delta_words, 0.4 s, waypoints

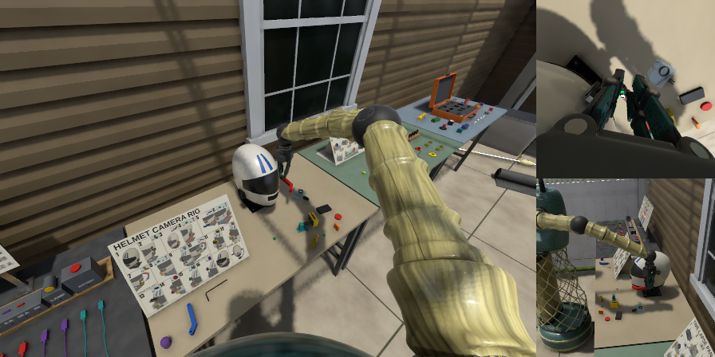R 83 699 886, 1 100 0, 92 0 -38, 17. Base. Head -15 40. Camera 1684, 0 64 76, 100 0 0

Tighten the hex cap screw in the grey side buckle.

R left 12 down 1 ccw 46 B500500500
